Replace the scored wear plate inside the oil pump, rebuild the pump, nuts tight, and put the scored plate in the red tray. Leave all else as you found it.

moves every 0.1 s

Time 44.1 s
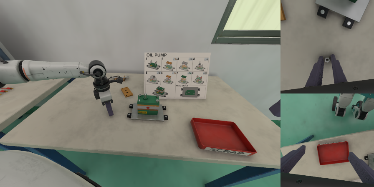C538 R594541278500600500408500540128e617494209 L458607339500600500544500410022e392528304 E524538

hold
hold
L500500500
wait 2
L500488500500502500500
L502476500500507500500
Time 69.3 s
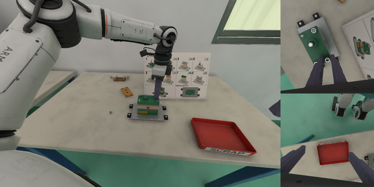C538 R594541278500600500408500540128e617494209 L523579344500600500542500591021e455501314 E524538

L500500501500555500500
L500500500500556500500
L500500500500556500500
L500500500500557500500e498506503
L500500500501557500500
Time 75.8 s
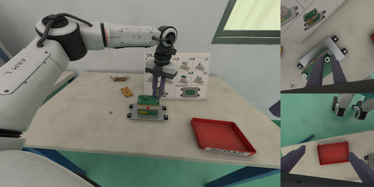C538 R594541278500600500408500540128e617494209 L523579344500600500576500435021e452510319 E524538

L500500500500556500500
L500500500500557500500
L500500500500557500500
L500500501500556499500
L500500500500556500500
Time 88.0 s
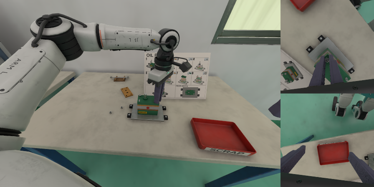C538 R594542278500600500408500540128e617494209 L522580335500600500447500415012e449510320 E524538

L499500500500446500500
L499500500500446500500
L498500500500446500500
L498500499500446500500e502488495
L498500499500446500500
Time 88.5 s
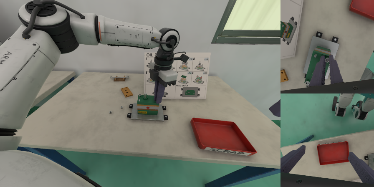C538 R594541278500600500408500540128e617493209 L522580336500600500537500407012e450504317 E524538

L499500499500446500500
L499500499499446500500
L499500499499445500500e504488492
L499500499499445500500
L499500498499446500500
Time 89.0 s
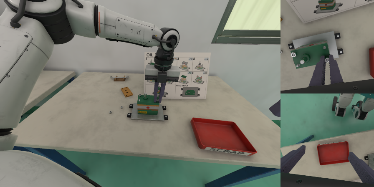C538 R594541278500600500408500540128e617493209 L522579336500600500600500496012e452498313 E524538

L499500498499446500500
L500500498499446500500
L500500498499446500500e503495497
L500500499500446500500e500501501
L500500499500450500510
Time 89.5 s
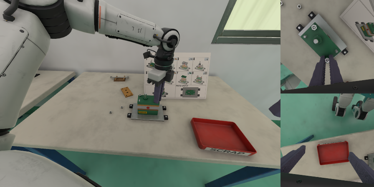C538 R594541278500600500408500540128e617493209 L522580336500600500554500584012e453494311 E524538

L500500499499469500509
hold
L500500499500499500500
L500500500500504500500
L500500500500524500500
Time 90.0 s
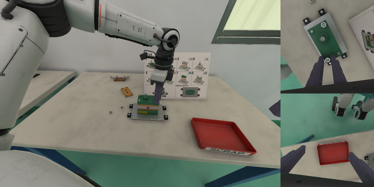C538 R594541278500600500408500540128e617494209 L522579335500600500545500589021e454494310 E524538

L500500500500546500500
L500500500500555500500
L500500501500556500500
L500500500500557500500
L500500500500557500500
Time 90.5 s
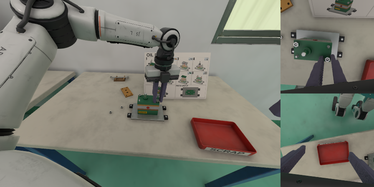C538 R594541278500600500408500540128e617493209 L522579335500600500600500505021e451500315 E524538

L500500500500557500500
L500500501500556499500e496509505
L500500500500556499500
L500500499500557500500
L500500500500557500500
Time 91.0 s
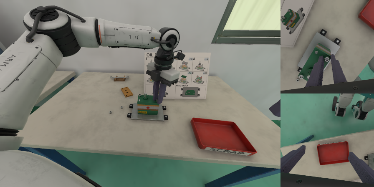C538 R594541278500600500408500540128e617494209 L522579335500600500550500413021e449506318 E524538

L500501501500556500500
L500500500500556500500e499507503
L500500500500556500500
L500500500500557500500
L500501500500557500500
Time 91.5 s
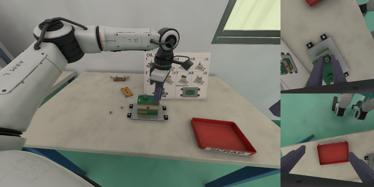C538 R594541278500600500408500540128e617493209 L522579336500600500446500416021e449512320 E524538

L500500500500556500500e499506502
L500500500500556500500
L500500500500557500500
L500500500500557500500
L500500500500556500500e500503501
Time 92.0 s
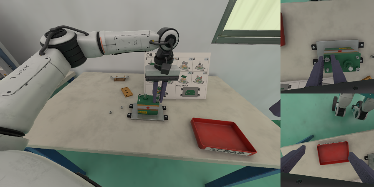C538 R594541278500600500408500540128e617494209 L522579336500600500400500508021e448516322 E524538

L500500500500556500500
L500500500500557500500
L500500500500553500479
L500500500501532500500
L500500500501511500500
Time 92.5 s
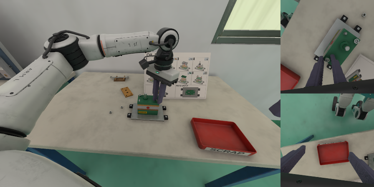C538 R594541278500600500408500540128e617494209 L522579335500600500438500579021e448519323 E524538

hold
hold
L500500500
hold
hold
L500500500500476500500
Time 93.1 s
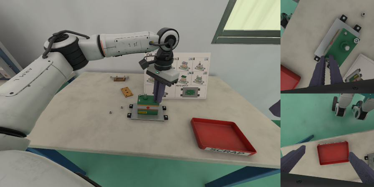C538 R594541278500600500408500540128e617494209 L522579335500600500435500576012e448519323 E524538

L500500500499451500500
L500500500499444500500e500492498
L500500500500444500500
L500500500500443500500
L500500501500443500500
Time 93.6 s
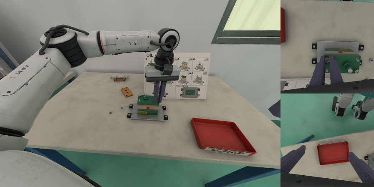C538 R594542278500600500408500540128e617494209 L522580335500600500402500479012e448516322 E524538

L499500501500444500500e500491497
L499500500500443500500
L499500500500443500500
L499500500500444500500
L499500500500444500500e500490496
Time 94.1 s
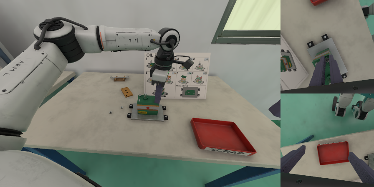C538 R594541278500600500408500540128e617494209 L522580335500600500463500407012e449512320 E524538

L499500500500443500500
L498500500500443500500
L498500499500444500500
L498500499500444500500e501489495
L499500499500443500500
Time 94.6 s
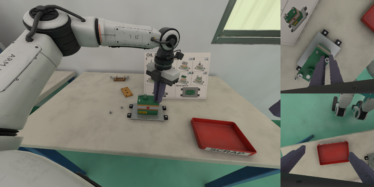C538 R594541278500600500408500540128e617493209 L522579336500600500573500432012e449506318 E524538

L499500499499443500500
L499500499499444500500
L499500498500444500500e503487493
L499500498500443500500
L499500498499443500500
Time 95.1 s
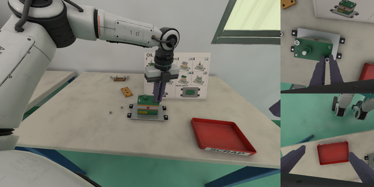C538 R594541278500600500408500540128e617493209 L522579336500600500594500534012e451500315 E524538

L500500498499444500500
L500500498499444500500
L500500499499447500510e507487490
L500500499500468500509
L500500499500489500500
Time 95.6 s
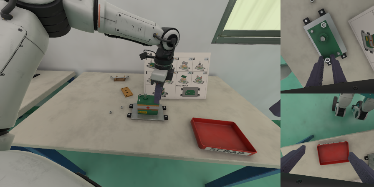C538 R594541278500600500408500540128e617493209 L522579335500600500539499592022e453494310 E524538

hold
L500500500500505500500
L500500500500525500500
L500500500500546500500
L500500501500555500500
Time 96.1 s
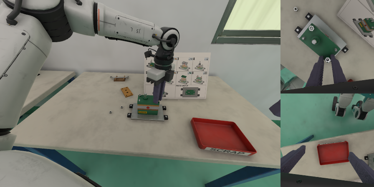C538 R594541278500600500408500540128e617493209 L522579335500600500576500565021e452496312 E524538

L500500500500556501500
L500500500500556500500
L500500500500557500500
L500501500500557500500e497509505
L500501500500556500500
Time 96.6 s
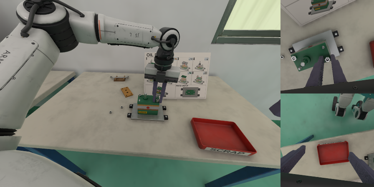C538 R594541278500600500408500540128e617493209 L522579335500600500593500462021e450503316 E524538

L501500500500556500500
L500500500500557500500
L500500500500557500500
L499500500500556500500e498507503
L500500500500556500500
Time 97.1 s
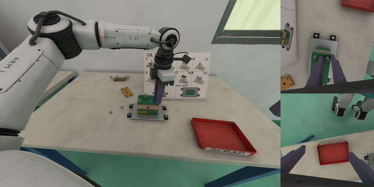C538 R594541278500600500408500540128e617493209 L522579336500600500520500402021e449509319 E524538

L500500500500557500500
L500500500500557500500
L500500500500556500500
L500500500500556500500e500505502
L500501500500557500500
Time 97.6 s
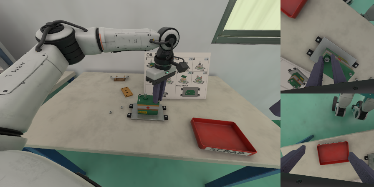C538 R594541278500600500408500540128e617493209 L522579335500600500416500446021e448513321 E524538

L500500500500557500500
L500500500500556501500
L500500500500556500500
L500501500500557500500e499503501
L500500500500557500500
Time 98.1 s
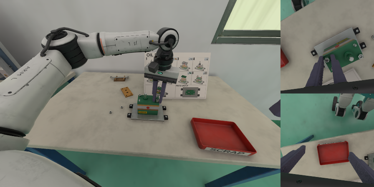C538 R594541278500600500408500540128e617494209 L522579336500600500413500550021e448517322 E524538

L500499500500553500479
L500500500501532500500
L500501500501510500500
hold
L500500500500496500500
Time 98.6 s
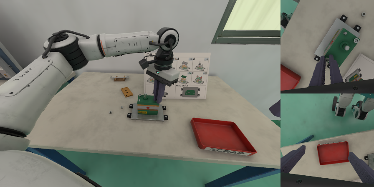C538 R594541278500600500408500540128e617494209 L522579335500600500439500579012e448519323 E524538

L500500500500476500500
L500500500500454500500
L500500500499445500500
L500500500499444500500e501492498
L500500500500444500500
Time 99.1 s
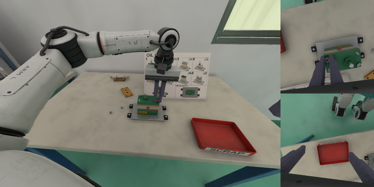C538 R594541278500600500408500540128e617494209 L522579335500600500400500501012e448517322 E524538

L499500500500443500500
L499500500500443500500
L499500500500443500500e501491497
L499500500500443500500
L499500500500444500500
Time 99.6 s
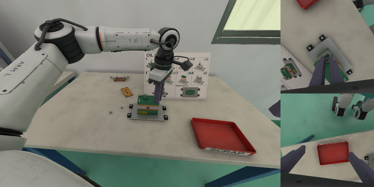C538 R594541278500600500408500540128e617494209 L522579336500600500453500412012e448512321 E524538

L499500500500444500500
L499500500499443500500e501490496
L499500500499443500500
L499500499500444500500
L499500499500444500500
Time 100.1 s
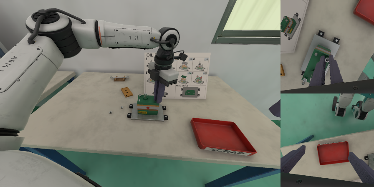C538 R594541278500600500408500540128e617494209 L522579336500600500547500412012e449508319 E524538

L499500499499443500500e501488494
L499500499499443500500
L499500499500444500500
L499500499500444500500
L499500499499444500500
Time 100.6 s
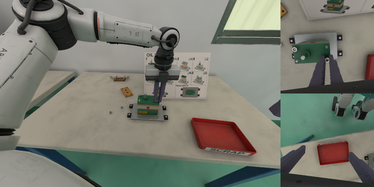C538 R594541278500600500408500540128e617494209 L522579336500600500600500501012e450502316 E524538

L499500499499443500500
L500500499499443500500e506486491
L500500499499444500500
L500500499500448500510
L500500499500468500509
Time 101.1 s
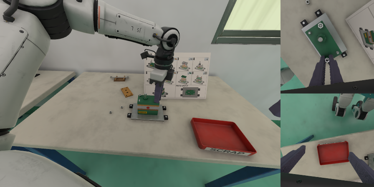C538 R594541278500600500408500540128e617494209 L522579336500600501547499588012e453495311 E524538

L500500499499489500500
hold
hold
hold
hold
hold
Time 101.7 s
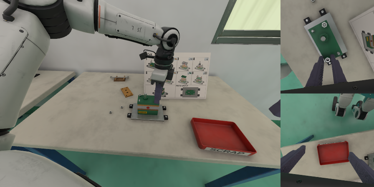C538 R594541278500600500408500540128e617494209 L522579335500600500538500592021e453495311 E524538

L500500500500524500500
L500500500500548500500
L500500500500556500500
L500500500501557500500
L500500500501557500500
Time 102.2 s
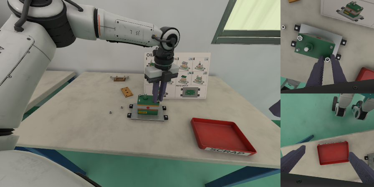C538 R594541278500600500408500540128e617494209 L522579335500600500597500526021e451500315 E524538

L500500500500556500500e498510506
L500501501500556500500
L500501500500557500500
L500500500500557500500
L500500500500556500500e499508504
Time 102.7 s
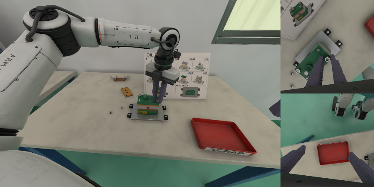C538 R594541278500600500408500540128e617494209 L522579335500600500568500426021e449506318 E524538

L500500500500556500500
L500500500500557500500
L500500500500557500500
L500500500500556500500
L500500500500556500500e500506502
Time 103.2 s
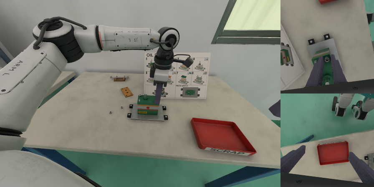C538 R594541278500600500408500540128e617494209 L522579335500600500477500403021e448512320 E524538

L500500500500557500500
L500500500500557500500
L500500500500556500500
L500500500500556500500
L500501500500557501500e501503501
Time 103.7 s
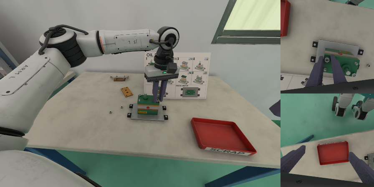C538 R594541278500600500408500540128e617493209 L522579335500600500403500476021e448516322 E524538

L500500500500557501500
L500500500500556500500
L500501500500556500500
L500500500500553500479
L500500499500533500500
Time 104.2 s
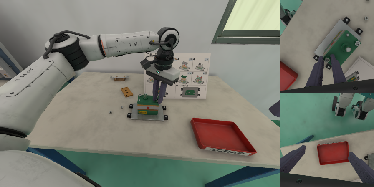C538 R594541278500600500408500540128e617494209 L522579335500600500436500577021e449519323 E524538

L500500500
hold
L500500500500496500500
L500500500500476500500
L500500500500454500500e500492498
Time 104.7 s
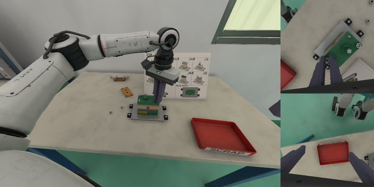C538 R594541278500600500408500540128e617494209 L522579335500600500421500561012e448519323 E524538

L500500500500445500500
L500500500500444500500
L500500501500443500500
L500500501500443500500
L499500501500443500500e500490497
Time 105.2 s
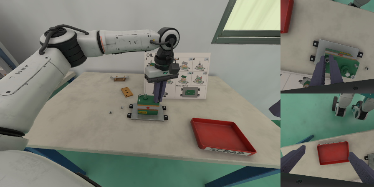C538 R594541278500600500408500540128e617494209 L522579335500600500409500458012e448516322 E524538

L499500501500443500500
L499500500500444500500
L499500500500444500500
L499500500500443500500
L498500500500443500500e501490496
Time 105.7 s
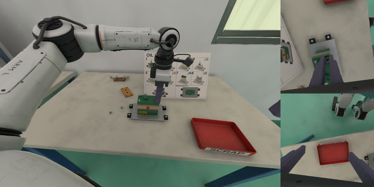C538 R594541278500600500408500540128e617494209 L522579336500600500495500400012e448511320 E524538

L498500500500444500500
L498500499500444500500
L498500499499443500500
L499500499499443500500e503488495
L499500499499443501500
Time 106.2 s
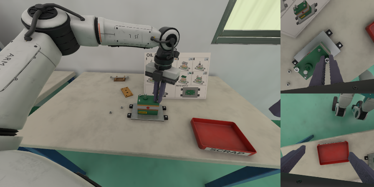C538 R594541278500600500408500540128e617494209 L522579336500600500586500450012e449506318 E524538

L499500499499444501500
L499500498500444500500
L499500498500443500500
L499500498499444500500e505487492
L500500498499444500500
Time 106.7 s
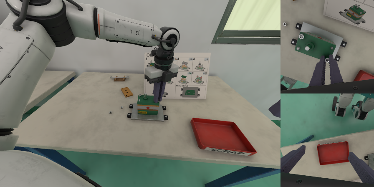C538 R594541278500600500408500540128e617494209 L522579336500600501585500553012e451499314 E524538

L500500498499443500500
L500500499499447500510
L500500499499468500509
hold
L500500499500499500500
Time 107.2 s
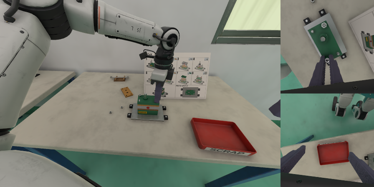C538 R594541278500600500408500540128e617494209 L522579336500600500538500592012e453495311 E524538

hold
hold
hold
hold
L501500500500504500500
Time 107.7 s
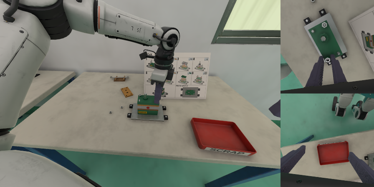C538 R594541278500600500408500540128e617494209 L522579335500600500539500592021e453495311 E524538

L500500500500524500500
L500500500500546500500
L500500501500555500500
L500500501500556500500
L500500500500556500500e497509505
